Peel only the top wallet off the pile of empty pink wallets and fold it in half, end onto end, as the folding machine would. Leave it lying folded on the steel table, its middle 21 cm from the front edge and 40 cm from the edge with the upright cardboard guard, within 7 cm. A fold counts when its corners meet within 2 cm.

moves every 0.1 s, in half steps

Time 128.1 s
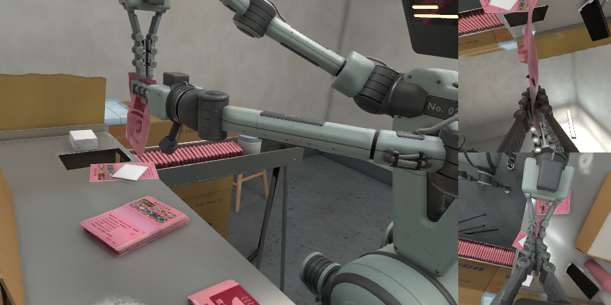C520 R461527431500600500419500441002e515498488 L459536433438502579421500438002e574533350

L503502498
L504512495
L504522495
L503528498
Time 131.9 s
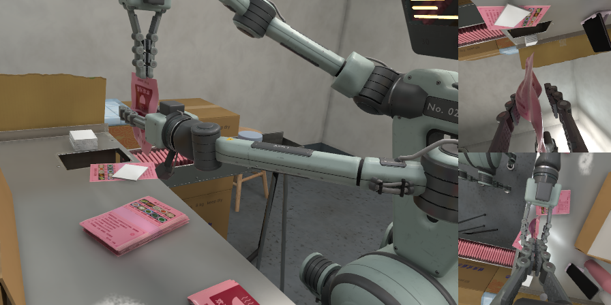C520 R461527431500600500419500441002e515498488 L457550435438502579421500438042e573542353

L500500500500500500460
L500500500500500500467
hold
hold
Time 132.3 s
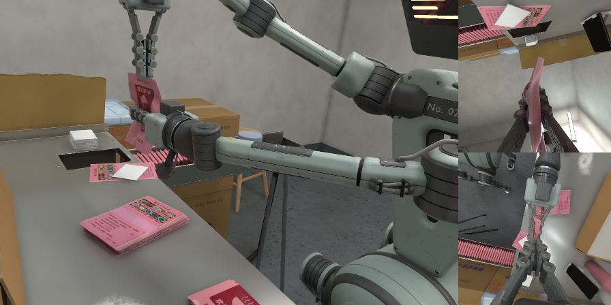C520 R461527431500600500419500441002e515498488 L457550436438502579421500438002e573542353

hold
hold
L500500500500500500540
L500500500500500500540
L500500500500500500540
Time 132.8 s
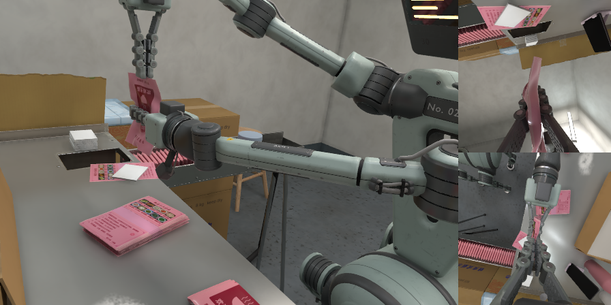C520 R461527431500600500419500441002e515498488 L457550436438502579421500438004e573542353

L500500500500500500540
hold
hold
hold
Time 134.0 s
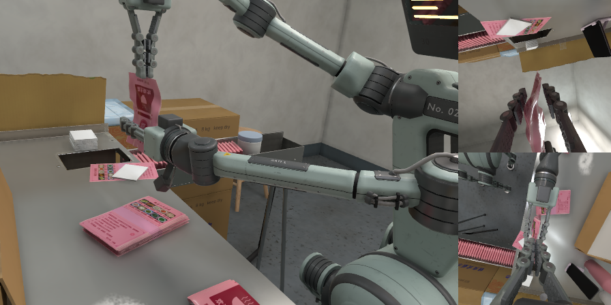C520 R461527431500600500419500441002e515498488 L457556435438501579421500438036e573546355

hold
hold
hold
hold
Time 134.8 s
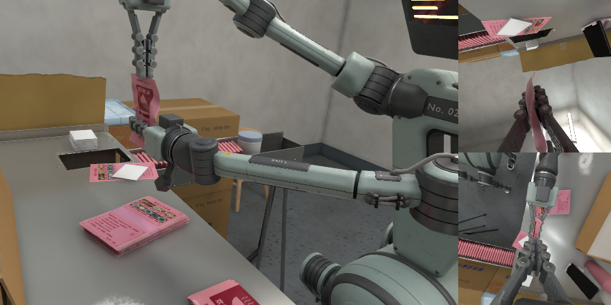C520 R461527431500600500419500441002e515498488 L457556435438501579421500438002e573546354

hold
hold
hold
hold
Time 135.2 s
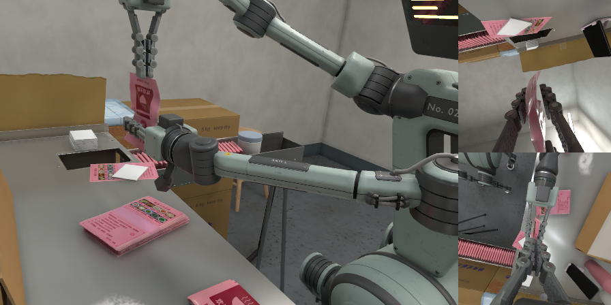C520 R461527431500600500419500441002e515498488 L457556435438501579421500438032e573546354

hold
hold
hold
hold
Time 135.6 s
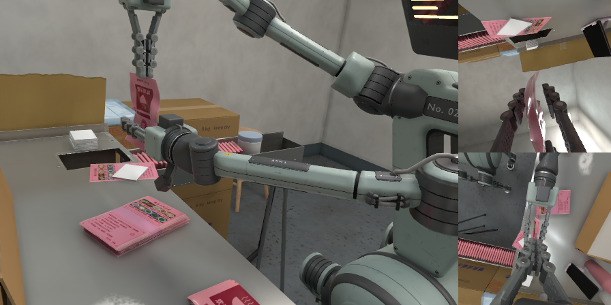C520 R461527431500600500419500441002e515498488 L457556435438501579421500438036e573546354

hold
hold
L504508489500500500510
L509518478
L515526476
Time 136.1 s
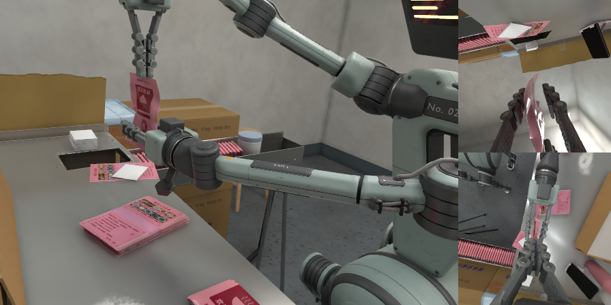C520 R461527431500600500419500441002e515498488 L458558433438501579421500438036e574548352

L518526484
L511516489
L505506496
hold
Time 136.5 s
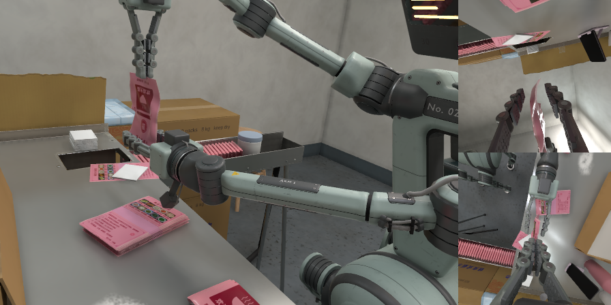C520 R461527431500600500419500441002e515498488 L460561430438501579421500438046e576550349

L500500500499500498460
L500500500500500500460
L500498500500500500460
L498500501500500500460
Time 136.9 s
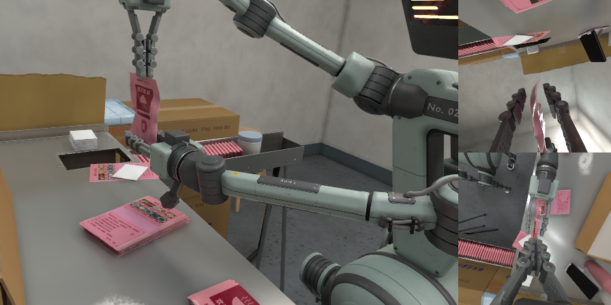C520 R461527431500600500419500441002e515498488 L460561430438502579421500438034e576550349

L498500501500500500466
hold
hold
hold
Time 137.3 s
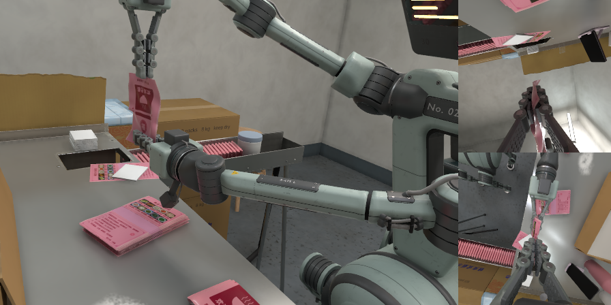C520 R461527431500600500419500441002e515498488 L460561430438502579421500438002e576550349

hold
hold
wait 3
L502504499
L503506500
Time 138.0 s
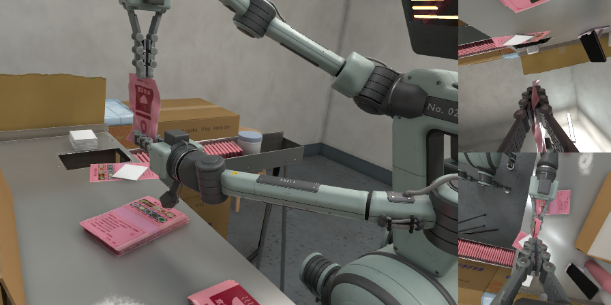C520 R461527431500600500419500441002e515498488 L460562430438502579421500438002e576550349

L501508502
L501510502
L501510502
L500510500
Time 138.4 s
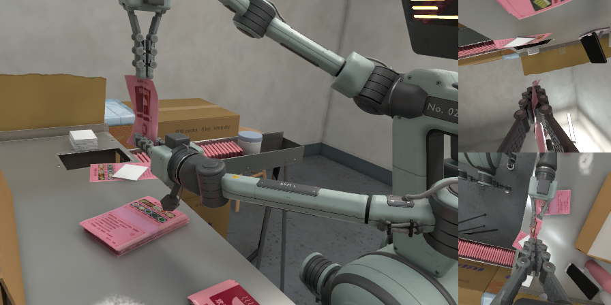C520 R461527431500600500419500441002e515498488 L461563431438501579421500438002e576552349

hold
hold
hold
L502500499
L503494500500500497500
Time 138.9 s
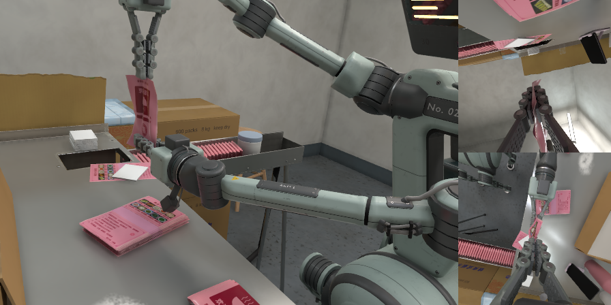C520 R461527431500600500419500441002e515498488 L461563431438501579421500438002e576552349

L505494504509500488500
L509496508519500478500
L513498510522500473500
L513496510522500470500
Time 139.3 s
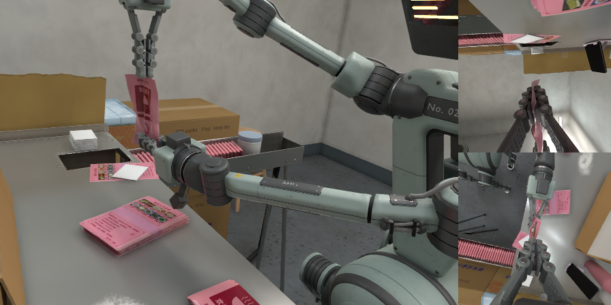C520 R461527431500600500419500441002e515498488 L463563432438502579423518439002e576551347

L513494510522500470500
L512494509524500472500
L510494507522500473500e498484494
L510492510522502473500
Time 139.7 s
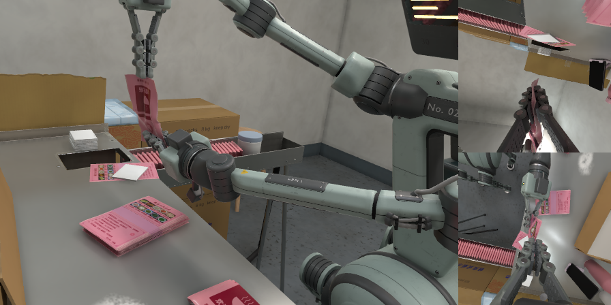C520 R461527431500600500419500441002e515498488 L465561434439501579430545445002e577548346

L510490510522500470500
L512490509522500470500
L509488505522500473500
L508488507522500473500
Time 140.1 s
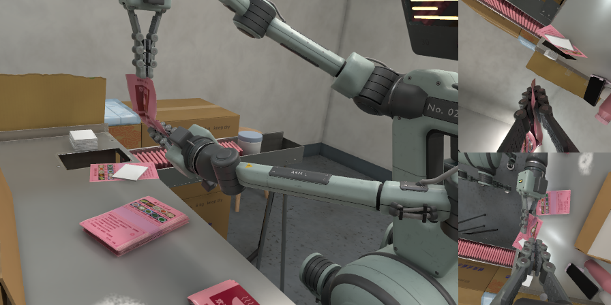C520 R461527431500600500419500441002e515498488 L467559436439501579442568455002e577545344

L508488507522500473500
L508488507522502473500
L506486505522500470500
L506486505522500470500
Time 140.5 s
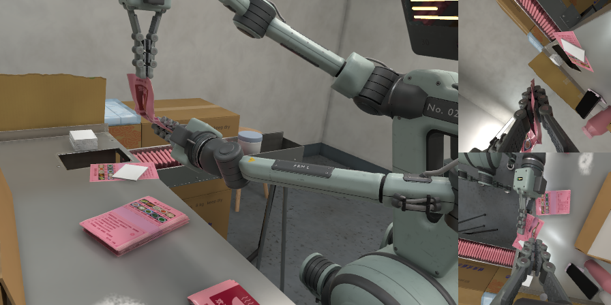C520 R461527431500600500419500441002e515498488 L469556437439501579459586468002e577542343

L505486504522500473500
L504484502522500473500
L502484503522500473500
L502484503522500473500
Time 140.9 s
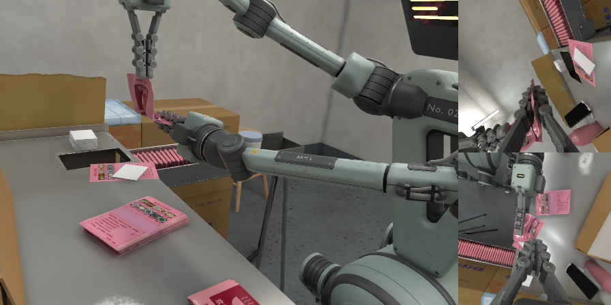C520 R461527431500600500419500441002e515498488 L470553438439500579479596484002e577538343

L502484503524500472500
Re498500501 L502484499522500470500e498472501
L500484500521500471500e498472501
Re498502501 L500484500522500473500e498474504
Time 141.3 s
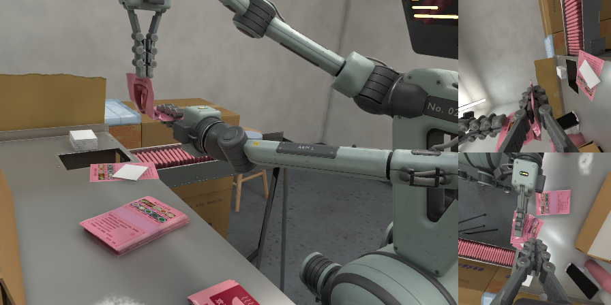C520 R461527431500600500419500441002e515498488 L470549438439500580501600501002e577533343

L497486500522500473500e498480504
L496484498522500473500e500480503
L498484497522500470500
L498484497522500470500
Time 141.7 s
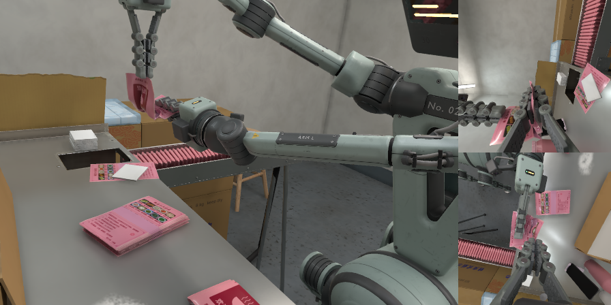C520 R461527431500600500419500441002e514498488 L470546438439499579523596518002e577528344

L495486496522500473500
L495488496521500474500
L496492498513500485500
hold
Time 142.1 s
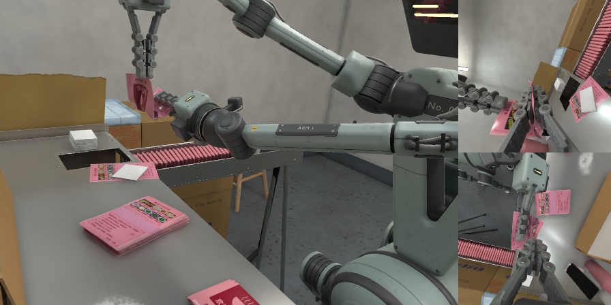C520 R461527431500600500419500441002e514498488 L469543437439499579539587531002e577525344

hold
hold
L500500500500500500520
hold
hold
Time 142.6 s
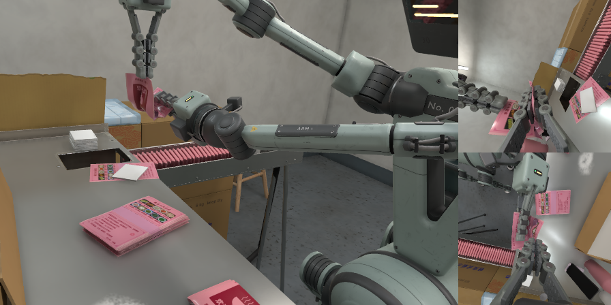C520 R461527431500600500419500441002e514498488 L469543437439499579539587531003e576525345

hold
hold
hold
L504500495
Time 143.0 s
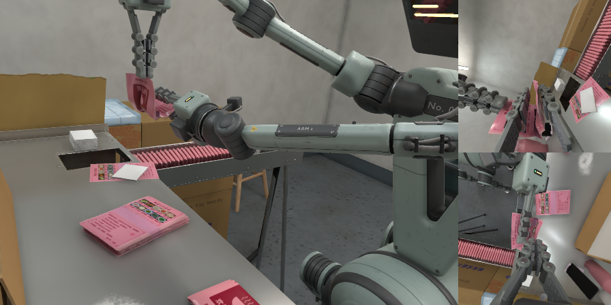C520 R461527431500600500419500441002e514498488 L469543437439499579539587531022e576525345

L522500473
L539500450500500500519
L547500436
L548500438500502500528
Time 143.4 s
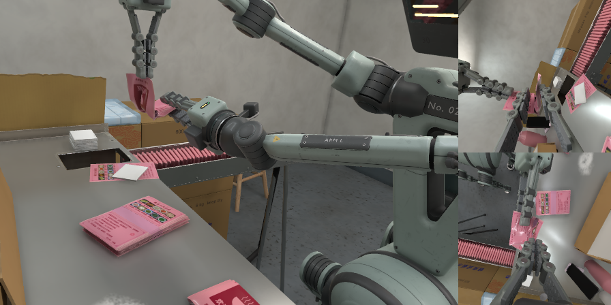C520 R461527431500600500419500441002e514498488 L477543426439499579539587531023e583525334

L548500438e547480446
L546500442
L528500464
L509500488
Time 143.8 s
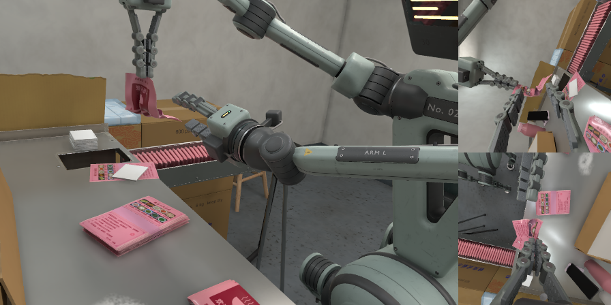C520 R461527431500600500419500441002e515499488 L485543416439499579539587531050e592523324

hold
hold
hold
hold
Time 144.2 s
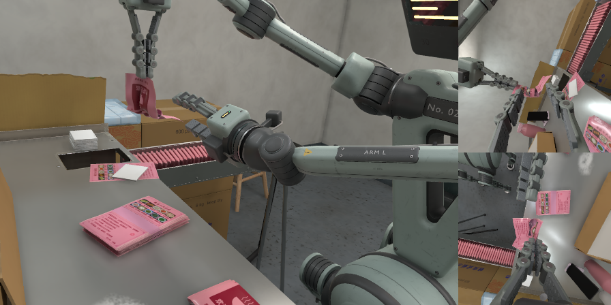C520 R461527431500600500419500441002e514499488 L485543416439499580539587531050e592523324

hold
hold
hold
hold
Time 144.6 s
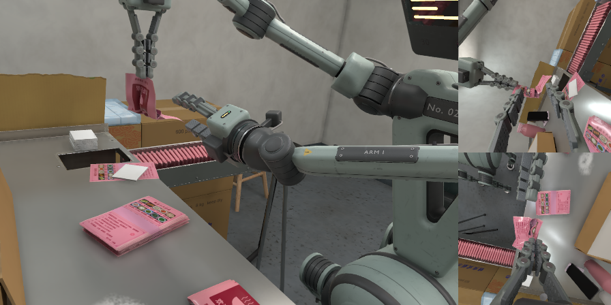C520 R461527431500600500419500441002e514499488 L485543416439499580539587531050e592523324

hold
hold
hold
hold
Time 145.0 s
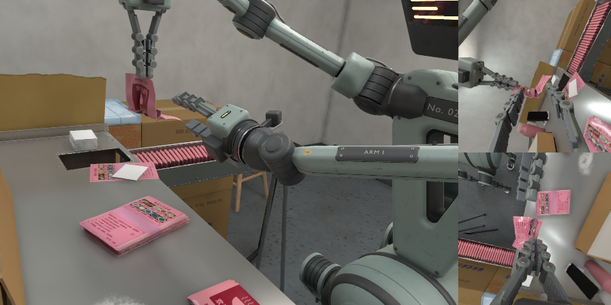C520 R461527431500600500419500441002e514499488 L485543416439499580539587531050e592523324

hold
hold
hold
hold
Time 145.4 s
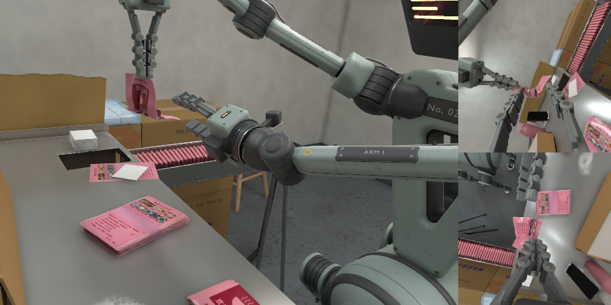C520 R461527431500600500419500441002e515499488 L485543416439499580539587531050e592523324

hold
L490506497504492495514
L482514496507484492528
L479518496508482491500
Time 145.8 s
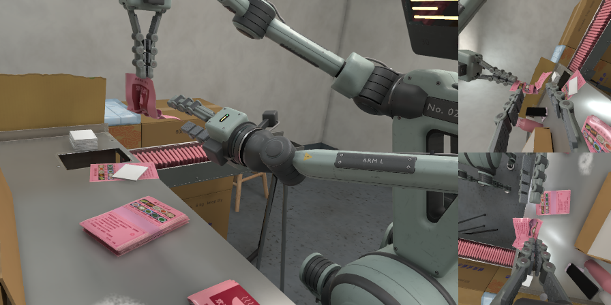C520 R461527431500600500419500441002e515499488 L482545416434499575540584537050e592527323

L478516494508482491540
L476516495510482493540
L474516499510482493534
L460510520
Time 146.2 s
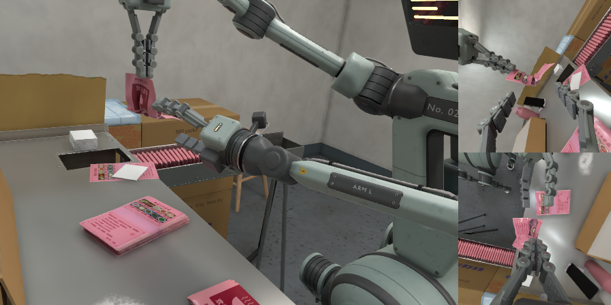C520 R461527431500600500419500441002e515499488 L476549416424499566540579547090e592545324

L441502545502496499500
L431498558
L431500558
L433498557
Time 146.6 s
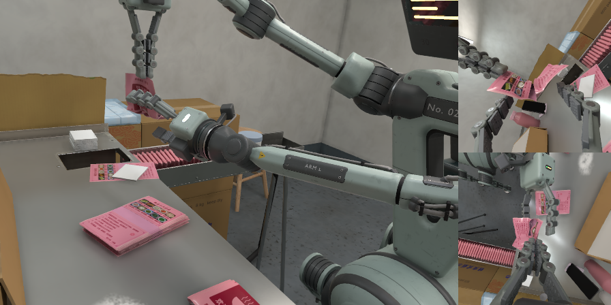C520 R461527431500600500419500441002e515499488 L462549428424499565540579548092e580542339

Re502494503 L439498555
L461498535
hold
hold
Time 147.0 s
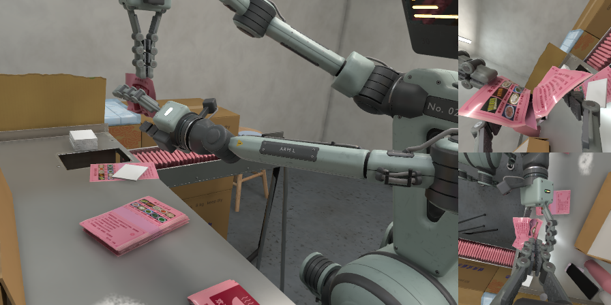C520 R461527431500600500419500441002e515498488 L455549434424499565539579548092e573538350

hold
hold
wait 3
L506496501508504491483
L513494500518506484468
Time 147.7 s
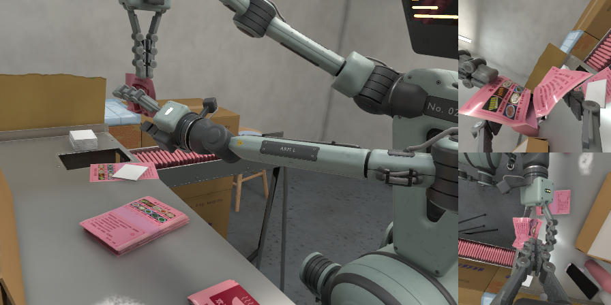C520 R461527431500600500419500441002e515498488 L455548434425499566542576549092e574536350

L512494499523506480500
L509496498523506480460
L504496499521508481460
L506498501521508481460
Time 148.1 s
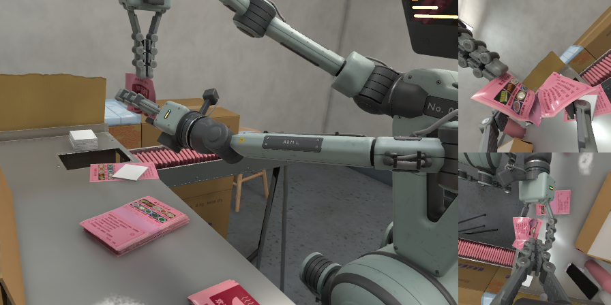C520 R461527431500600500419500441002e515498488 L458547434428498569555560558073e574531349

L504498502521506479463
L503498500521506479467e497470512
L501498502520508480500
L500498500518506481500
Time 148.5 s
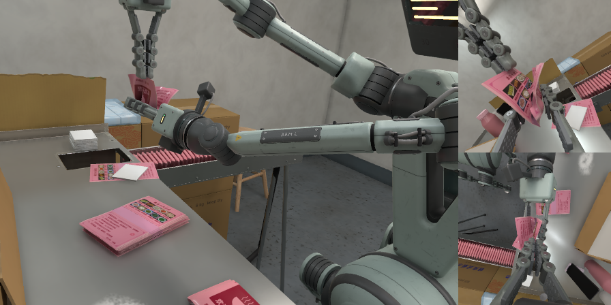C520 R461527431500600500419500441002e515498488 L458547434431498573566540563027e573525352

L501498502510504487500
hold
L500500500500500500500
L499500498
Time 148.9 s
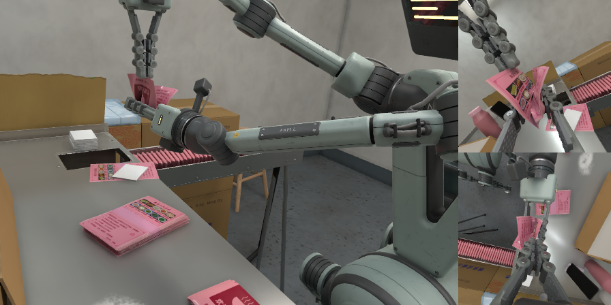C520 R461527431500600500419500441002e515498488 L458547434433498574569533564027e573523353

hold
hold
hold
L498500501508502491490
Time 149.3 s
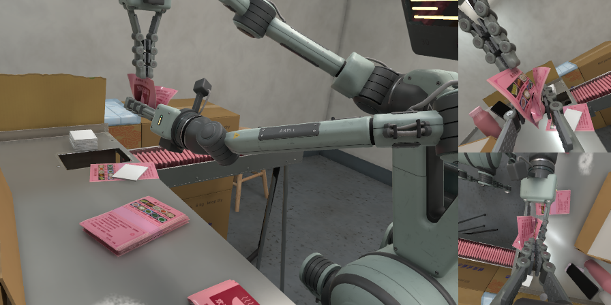C520 R461527431500600500419500441002e515498488 L458547434433498574570532564027e573524353

L500498503517506482490
L501498502520508477490
L501498502520506477500
L500498503519506478500
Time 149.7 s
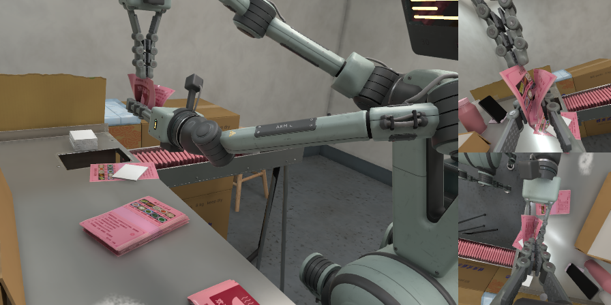C520 R461527431500600500419500441002e515498488 L458546434436498577577510564017e572522355

L500500503517506479490
L498500501510504487500
L498500501504502495496
hold
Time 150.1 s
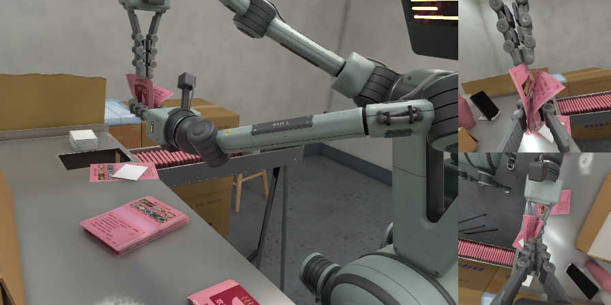C520 R461527431500600500419500441002e515498488 L458546435438498579579500562009e572521358

L500500500500500500495
hold
hold
hold
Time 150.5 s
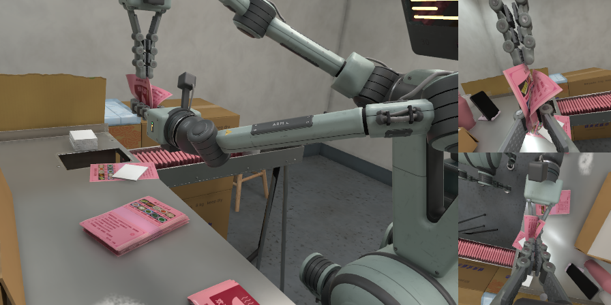C520 R461527431500600500419500441002e515498488 L458546435438498579579500562003e572521358

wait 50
L500500500500500500533
hold
hold
hold
hold
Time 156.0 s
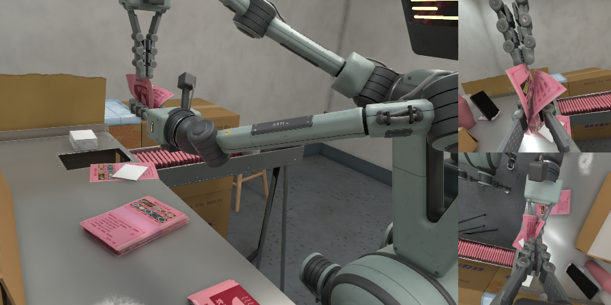C520 R461527431500600500419500441002e515498488 L458546435438498579579500562013e572521358

hold
hold
hold
L510500487
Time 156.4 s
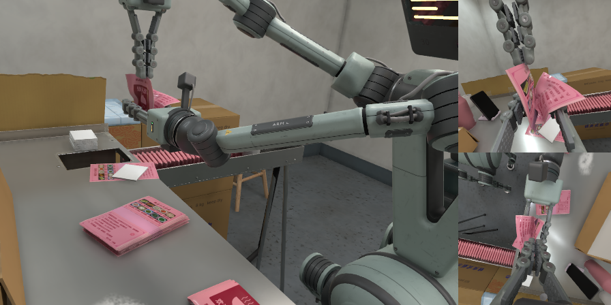C520 R461527431500600500419500441002e515498488 L458546434438498579579500562036e572521358

L526500468
L537500454
L541502451
L531502461
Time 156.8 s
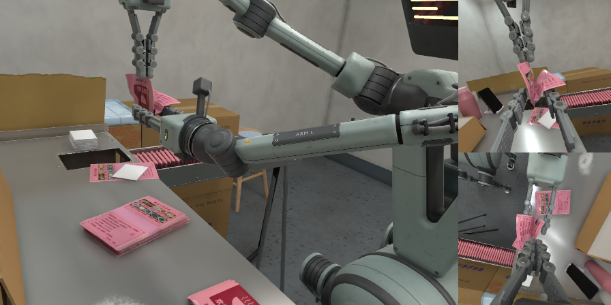C520 R461527431500600500419500441002e515498488 L466546425438498578578500562036e577519346

L514500482
hold
hold
L500500500500500500464
hold
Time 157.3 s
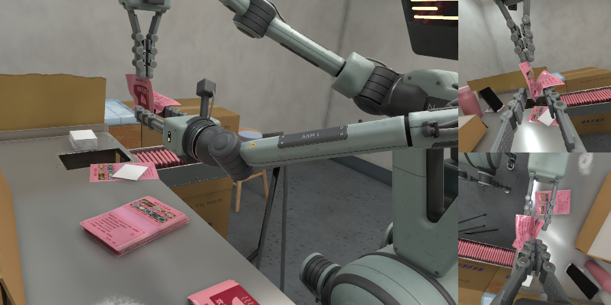C520 R461527431500600500419500441002e515498488 L467546424438498579579500562036e578519343

hold
hold
hold
hold
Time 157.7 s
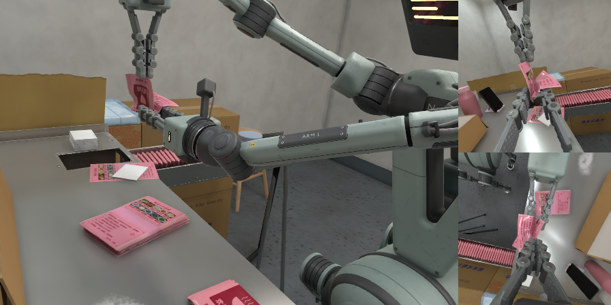C520 R461527431500600500419500441002e515498488 L467546424438498579579500562015e578519343

hold
hold
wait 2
L500500500500500500540
L500500500500500500540
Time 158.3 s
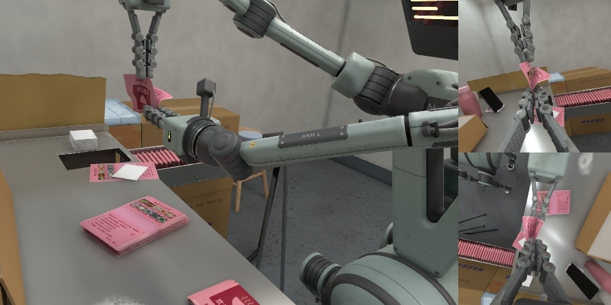C520 R461527431500600500419500441002e515498488 L467546424438498579579500562002e578519343

L500500500500500500540
L502500499500500500540
L502500499500500500540
L499500498500500500540
